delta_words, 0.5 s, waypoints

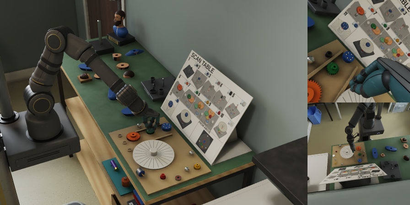R -13 964 1244, -4 100 -2, 90 4 44, 0, tips 12 35 104, 20 40 105, 5 42 105. Base. Camera 1037, 0 56 83, 100 0 0

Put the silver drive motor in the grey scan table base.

R open 32t499468502i498538502m499491471 B500500500
